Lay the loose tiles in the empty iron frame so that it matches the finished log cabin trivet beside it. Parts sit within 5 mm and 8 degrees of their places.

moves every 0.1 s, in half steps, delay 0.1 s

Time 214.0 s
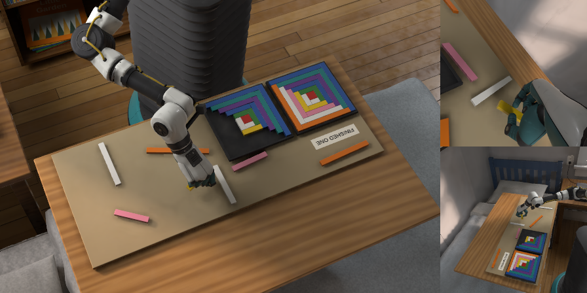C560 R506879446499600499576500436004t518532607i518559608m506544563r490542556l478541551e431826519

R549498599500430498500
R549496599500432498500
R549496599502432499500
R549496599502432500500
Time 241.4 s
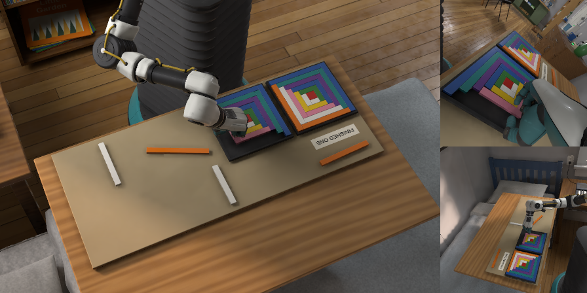C560 R525880482500600500590500544012t518528606i517566608m506544574r490540566l478539560e445838521

R490510376
R491516390
R492516403
R491514428
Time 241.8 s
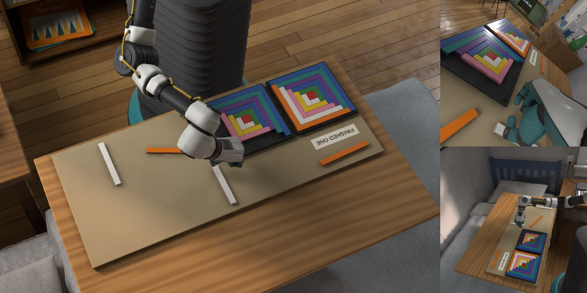C560 R523881458501600501590499543012t518528606i517566608m506544574r490540566l478539560e461835513

R494510449
R497506472
hold
hold
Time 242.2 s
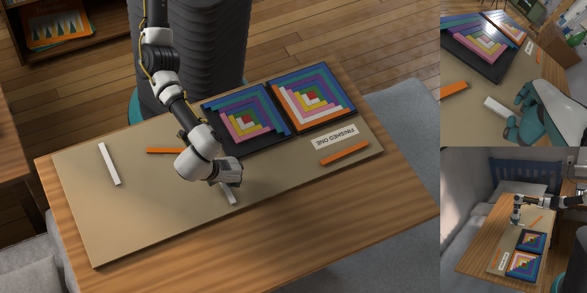C560 R522884447500600501590499543012t518528606i517566608m506544574r490540566l478539560e474829508

hold
hold
R499506504
R499514504
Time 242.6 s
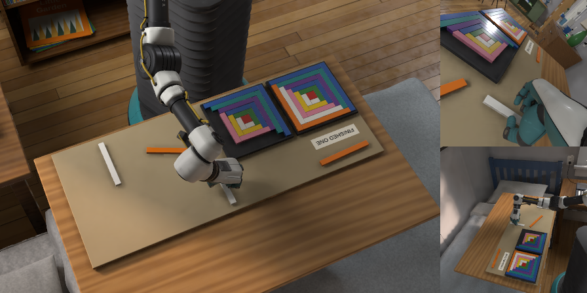C560 R522884446500600500590500543012t518528606i517566608m506544574r490540566l478539560e475829507

R499516506
R499510504
R499506504
R500500502498500500500
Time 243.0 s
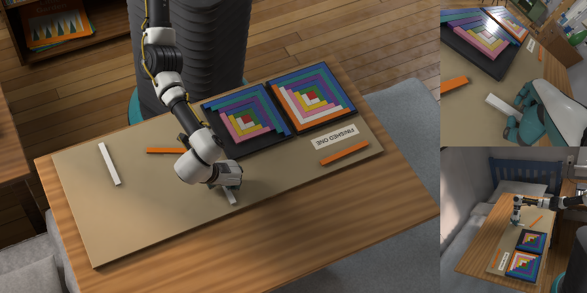C560 R521888446500600500590500543012t518528606i517566608m506544574r490540566l478539560e476830508

R499498504
hold
hold
Rt500504500i501495500
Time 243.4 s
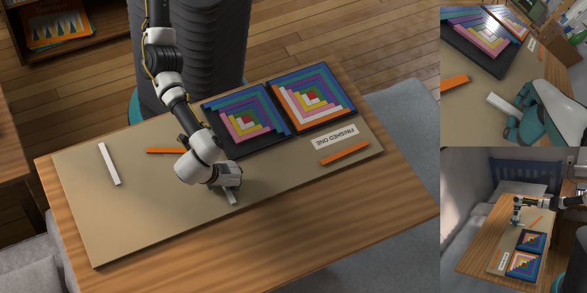C560 R521888446500600499590500543012t518528606i517566608m506544574r490540566l478539560e476830508

hold
Rt500504500i501495500
Ri500495500
Rt500502500i500495500
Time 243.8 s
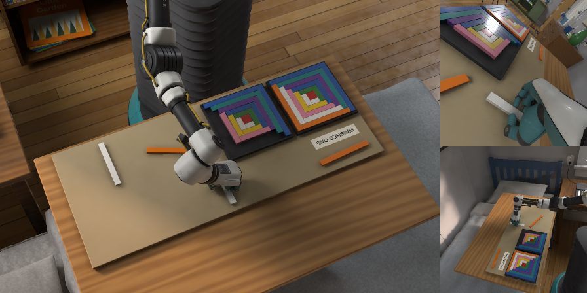C560 R521888446500600499590500543006t518532606i518561608m506544574r490540566l478539560e476830508

Rt500499500i500499500
Rt500500499i500498499
Rt501502498i501497498m500500497r500500498l501500498
Rr500500497
Rt500504499i501495498m500500497l501500497
Rt500505498i501494497m500500497r500500497
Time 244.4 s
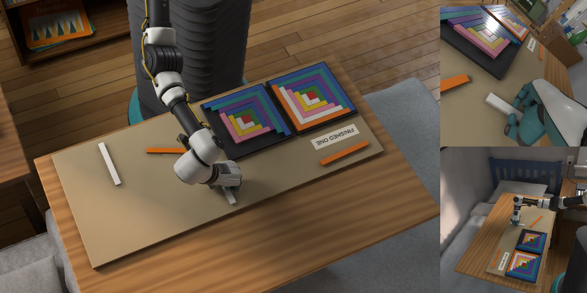C560 R521888446500600499590500543005t518532606i519559608m506544571r490540564l479539558e476830508

Ri501493497m500500497r500500497l500500498
Rt500506497m500500497l500500498
Rm500500497r500500497l500501498
hold
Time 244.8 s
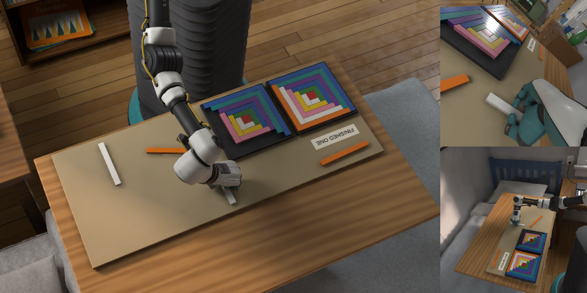C560 R521888446500600499590500543004t518532607i519559608m506544568r491540561l479539555e476830508

R501494504m500500497r499501497l500501498
R501486504
R501476504
R503462505500506500500m500501498r500501499l500501498
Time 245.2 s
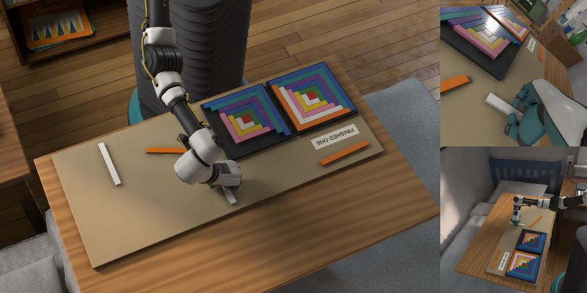C560 R522888446500600500590500543004t518532607i518559609m506544564r490541557l478541553e476830508

R508456510500514500500
R515456516500526502500
R523462524500536500500r500501499
R531468531500546500500
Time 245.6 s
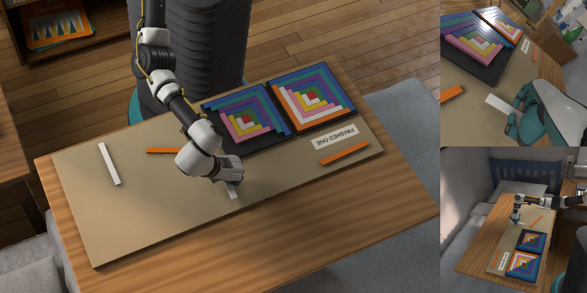C560 R523881448500600499594501535005t518532607i518559609m506545562r490542557l478542551e470832509

R539476535500554498500
R541484535500558500500
R542492537500560500500
R542496537500560498500
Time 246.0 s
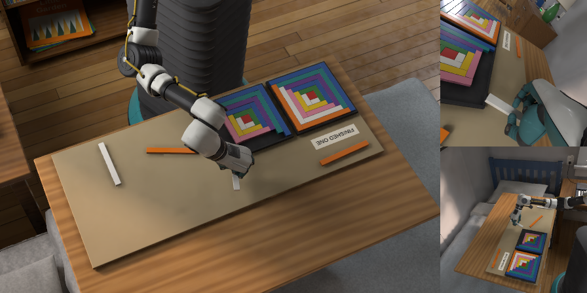C560 R530876453499600499600501502005t518532607i518559609m506545562r490543556l478542551e461837515

R542496537500560498500
R541496535500560500500
R543496536500560500500
R543496536500560500500
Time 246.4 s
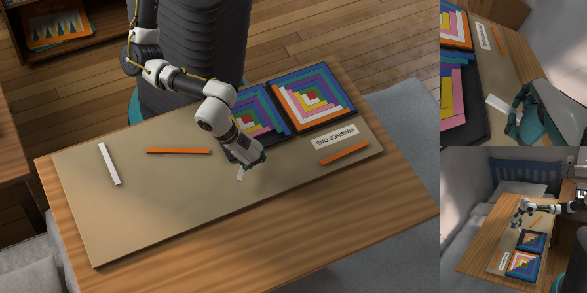C560 R538876460500600500593500463005t518532607i518559609m506545562r490543556l478542551e462846524

R541496535500558500500
R532498529500546500500
R523496522498534500500
R512496511498518501500
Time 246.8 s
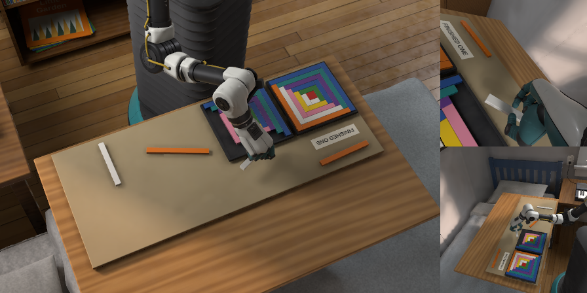C560 R545876466500600501573500432005t518532607i518559608m506545562r490543556l478542551e475855535

hold
hold
hold
hold
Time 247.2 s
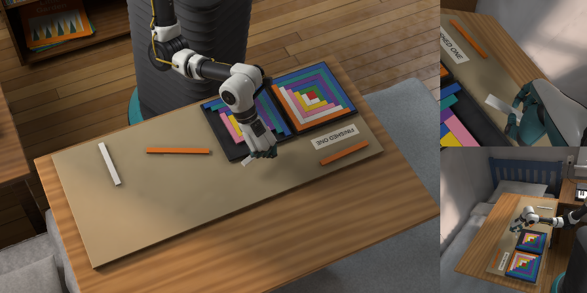C560 R547876467500600500568500426005t518532607i518559608m506545562r490543556l478542551e479856538

R501496504 B501503497
B504513489
R501496504 B508527477
B512540465
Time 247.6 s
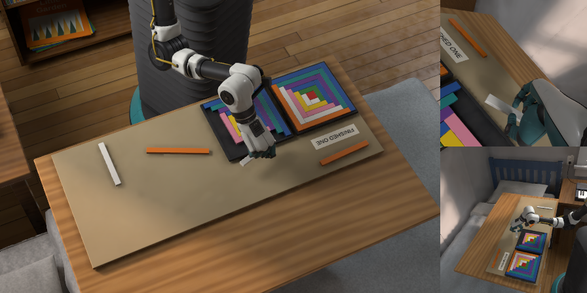C560 R546876467500600500566500425005t518532607i518559608m506545562r490543556l478542551e480856540

B516551456
B519558450
B520561447
B520559447
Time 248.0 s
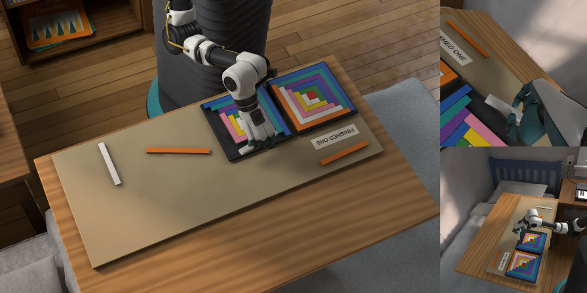C560 R547876475500600499556500417005t518532607i518559608m506545562r490543556l478542551e489857554

B518555450
B515547458
B511536469
B507523480
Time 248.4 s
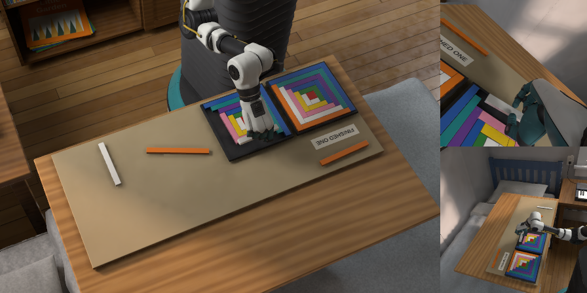C560 R547876481500600500545500411005t518532607i518559608m506545562r490543556l478542551e499856568

hold
hold
hold
hold
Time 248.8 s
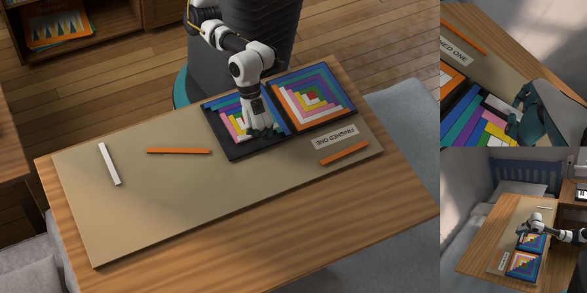C560 R546876482500600500543500410005t518532607i518559609m506545562r490543556l478542551e502856571

hold
hold
hold
hold
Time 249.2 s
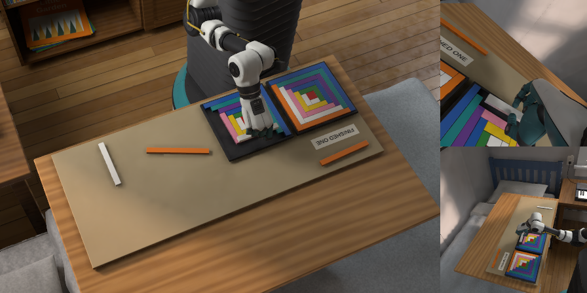C560 R546876483500600500543500410005t518532607i518559608m506545562r490543556l478542551e503856571

hold
hold
hold
R501504502
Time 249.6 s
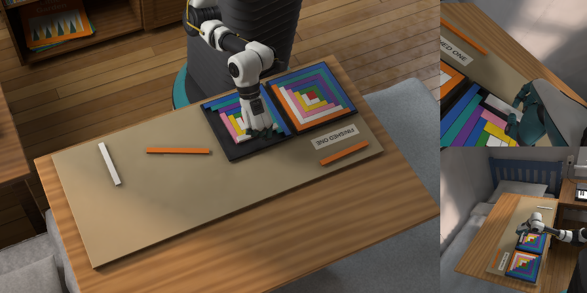C560 R546876482500600500543500410005t518532607i518559608m506545562r490543556l478542551e503856571

R502512500
R502516500
R502510499
R502504500
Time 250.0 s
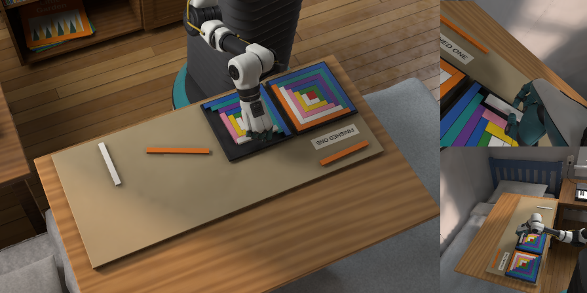C560 R546879482500600500543500410005t518532607i518559609m506545562r490543556l478542551e503857572

hold
hold
hold
R501506502503502495500
R501516502505504489500
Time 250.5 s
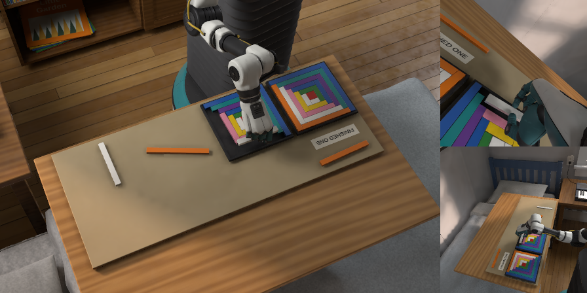C560 R547880482500600500543500410005t518532607i518559609m506545562r490543556l478542551e503857572

R501524502
R501520502501502494500
R501514504500500498500
R500506506
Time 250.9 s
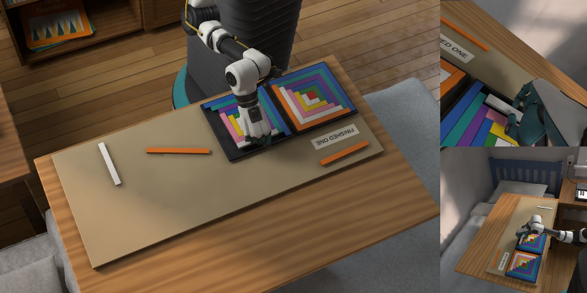C560 R547884482505600502541500409005t518532607i518559609m506545562r490543556l478542551e502857573

R500502506
R502498509t501504498i501494497
Rt500501499i500498499
Rt500499500i500501500
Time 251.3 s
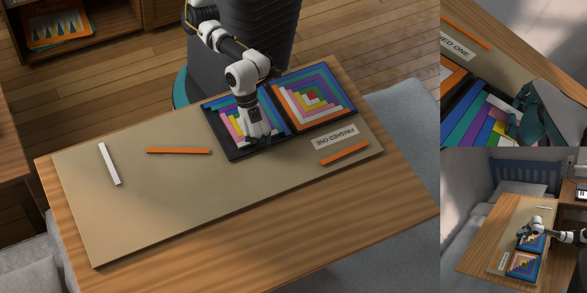C560 R547885483505600502541500409005t518532607i518559608m506545562r490543556l478542551e501857574

Rt500497500i500504500
Rt500494500i500506500
Rt500496500i499507500m500499505r500500503l500498504
Rm500498507r500499504l500499503
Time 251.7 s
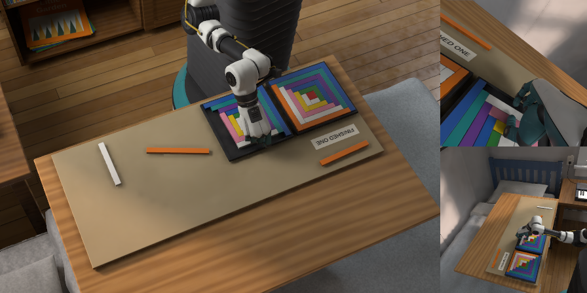C560 R547885483505600502541500409012t518528607i518564608m506545563r490543556l478542551e501858574

Ri499502500m500499508r500498507l501498506
Ri500500499m500500506r500499504l501499504
Rm500500504r500500503l500500503
Rm500500503r500500502l500500502
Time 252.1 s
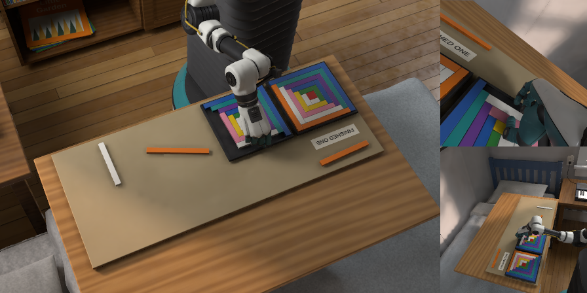C560 R547885483505600502541500409013t518527607i517567608m506543572r490541563l479539557e501858574

Rr500500502
Rr500500502
Rl501500501
R500492502r500499501
R496484501500502500500
R482474498500508500500
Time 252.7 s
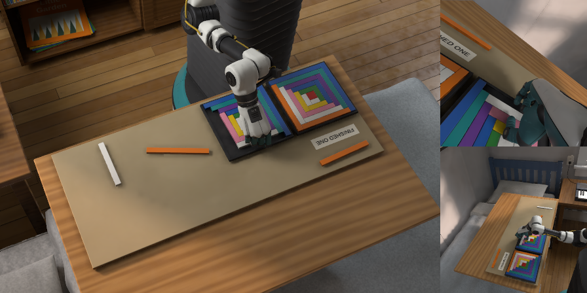C560 R547885483505600502541500409013t518527607i518567608m506543574r490540566l479539559e501857574

R459468492500518502500
R425470485500530502500
R396474478500542502500
R378484475500550502500
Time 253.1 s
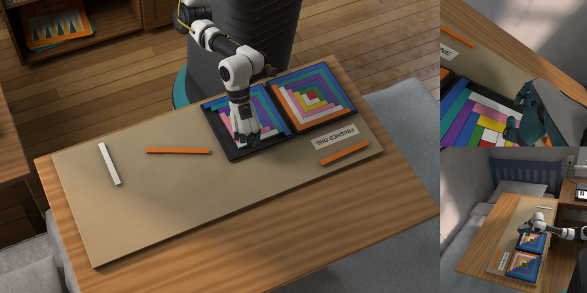C560 R537880481505600502528500404013t518527607i518567608m506543574r490540566l479539560e495856572

R375490473500552502500
R375496473500552502500
R375496471499554504500
R373496472501554504500
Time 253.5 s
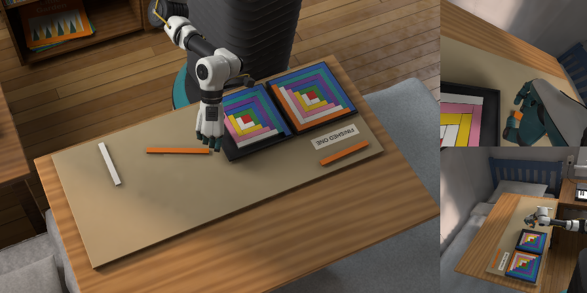C560 R513879475504600500494500400013t518527607i518567608m506543574r490540566l479539560e477849570

R375496473501554502500
R373496472501554502500
R373496472499554504500
R373496472501554504500
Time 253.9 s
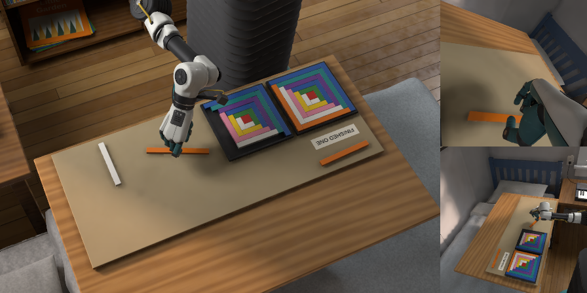C560 R488879469503600500459501409013t518527607i518567608m506543574r490540566l479539560e465841567

R373496470501554502500
R375500471501552502500
R373510470499552504500
R381518474501550504500
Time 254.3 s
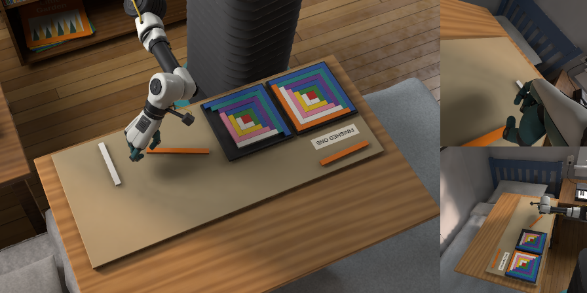C560 R463879463501600500430501429013t518527607i518567608m506543574r490540566l479539560e462834562

R393518475501546502500
R414516480501538502500
R441512489500526502500
R466508496500516502500
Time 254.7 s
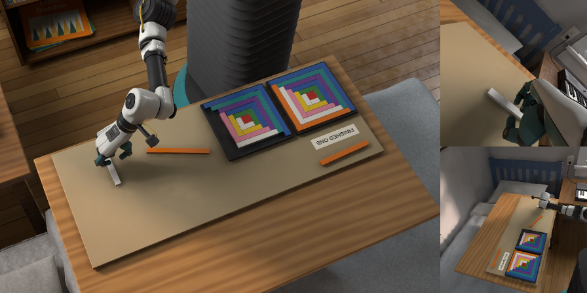C560 R443883459501600501412501452013t518527607i518567608m506543574r490540566l479539560e470832554

hold
hold
hold
hold
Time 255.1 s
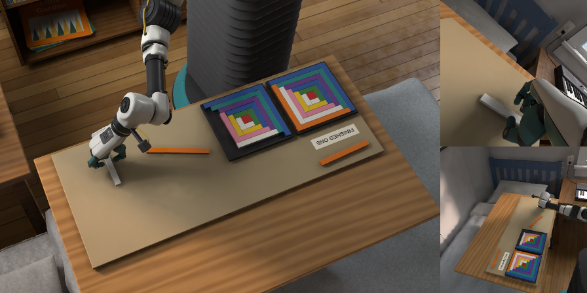C560 R440884458500600501410500456013t518527607i518567608m506543574r490540566l479539560e473830550

hold
hold
R501494504
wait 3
R501504504
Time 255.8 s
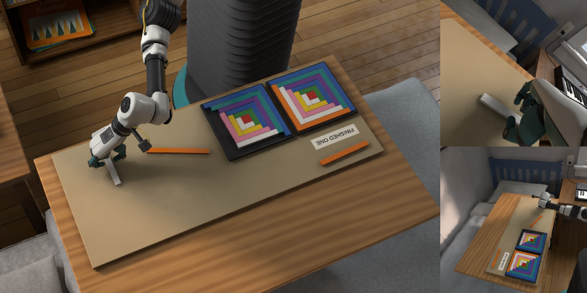C560 R440884458500600500410500456013t518527607i518567608m506543574r490540566l479539560e473830550

R501514504
R501518504
R501512502
R501506504
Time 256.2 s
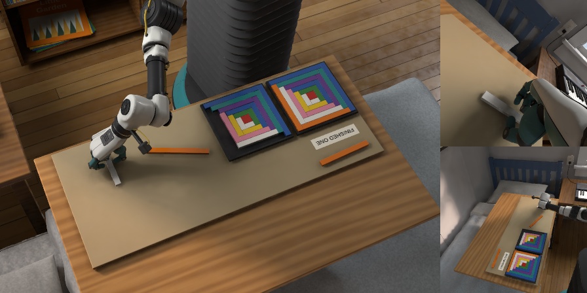C560 R440887458500600501410500456013t518527607i518567608m506543574r490540566l479539560e475831550

hold
R501498504
hold
Rt499505499i500495500
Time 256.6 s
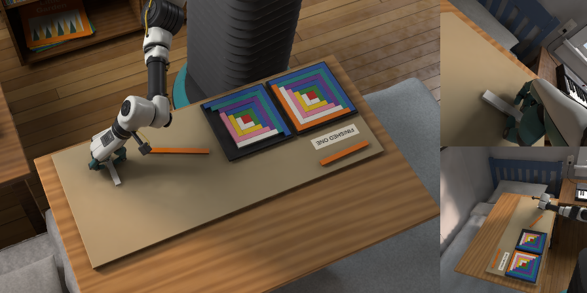C560 R440888458500600501410500456013t518527607i518567608m506543574r490540566l479539560e475831550

hold
Rt500504500i500495500
Ri500495500
Rt500501500i500495500
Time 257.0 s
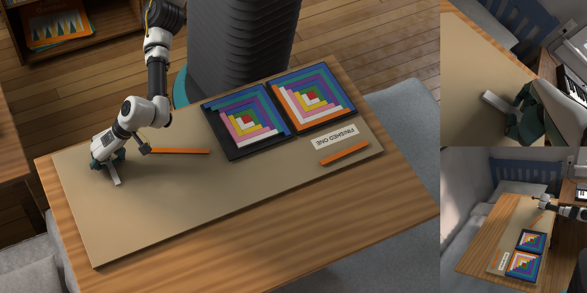C560 R440888458500600501410500456006t517532606i518561608m507543574r490540566l479539560e475831550

Rt500502500i501495500
Rt500499499i500499499
Rt501502498i501497498m500500499r500500499l500500499
Rt501505497i501496497m500500497r500500497l500500497
Rt501506497i501495497
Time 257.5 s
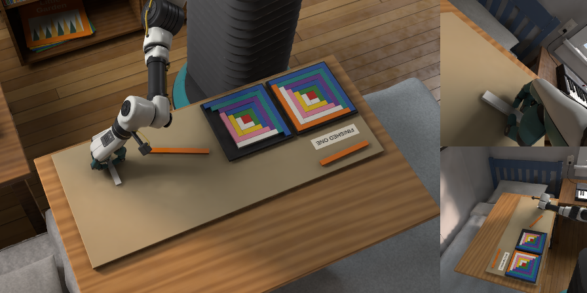C560 R440888458500600501410500456005t518532606i519559608m507543574r490540565l479539559e475831550

Rt500506497i501493497m500500497r500500497l501500497
Rm500500497r500500497
Rm500500497r500500497l501501498
Rm500500497r500500497l500500498
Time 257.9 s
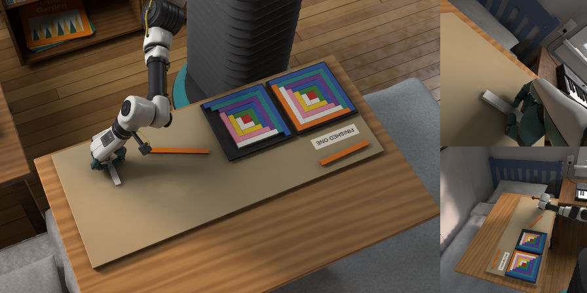C560 R440888458500600500410500456004t518532607i518559608m507543569r490540561l479539555e475831550

hold
R501494504m500500497r500501497l500500498
R503486505
R505476505m500500497l500501498
R513462507
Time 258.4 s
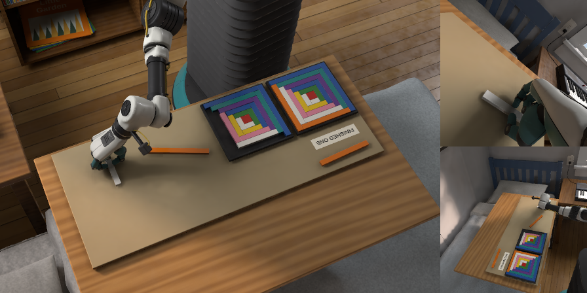C560 R440888458500600501410500456004t518532607i518559608m507543565r491541558l479540553e475831550

R526454513m500501498r499501499l500501499
R550452523
R575458531
R597472539500500500500m500501500r500502499l500501500
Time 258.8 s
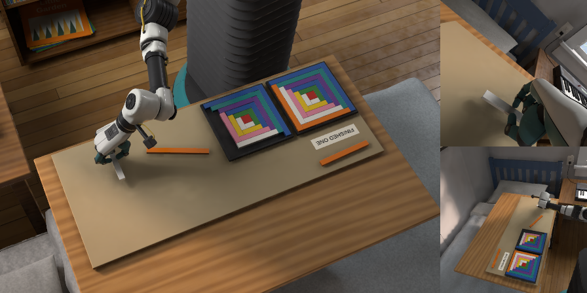C560 R445880460500600500410500456004t518532607i518559608m507544563r490541556l478541551e470832553

R614486545
R622496547
R622498547
R625498546
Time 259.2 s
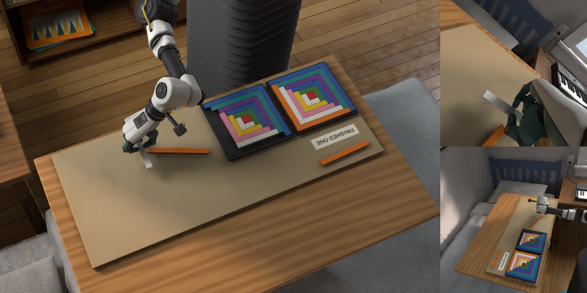C560 R465877468499600500410499456005t518532607i518559608m507545563r490543556l478542551e471838559

R625498546
R625496546
R622496547
R624496548
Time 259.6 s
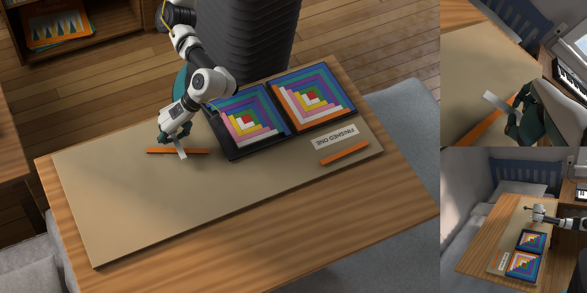C560 R488877476500600500410500456005t518532607i518559608m507545563r490543556l478542551e486848562

R620498547
R609502542
R592506536500502500500
R567506527
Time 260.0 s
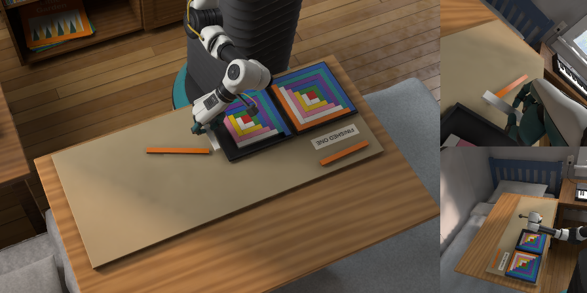C560 R511878484500600500410500456005t518532607i518559608m507545563r490543556l478542551e506854567

R543504517
R520500509
hold
hold
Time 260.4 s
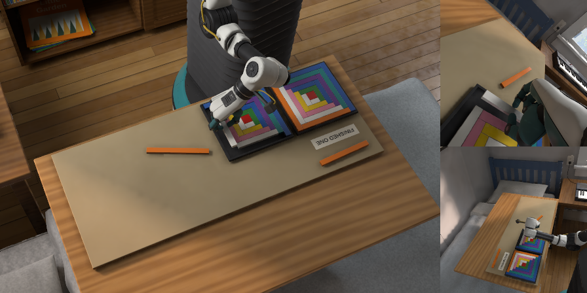C560 R521879488499600500410499457005t518532607i518559608m507545563r490543556l478542551e515855570

hold
hold
R501508504
R499520504499498498500
R499528504
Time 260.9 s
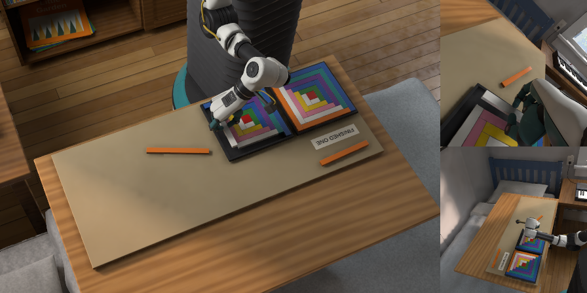C560 R521880488500600500410500457005t518532607i518559608m507545563r490543556l478542551e515855570

R500522502
R503514503
R505508503
R507500506
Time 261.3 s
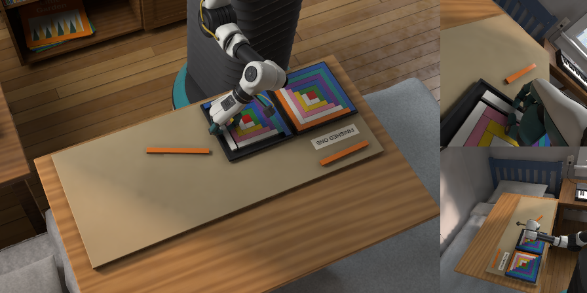C560 R521885488501600500410500456005t518532607i518559608m507545563r490543556l478542551e514857572

R506498508t500504498i501494497
R504496507t500501499i500498499
Rt500499500i500501500
Rt500496501i500503500
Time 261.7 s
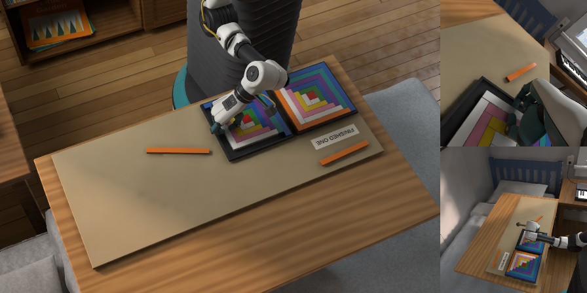C560 R522885489501600499410500456005t518532607i518559608m507545563r490543556l478542551e515857573

Rt500494501i500506500
Ri499507500m500499505r500498504l501498502
Rt500497499m500500506r500499504l500499503
R501498502i499502499m500500506r500498507l500498505
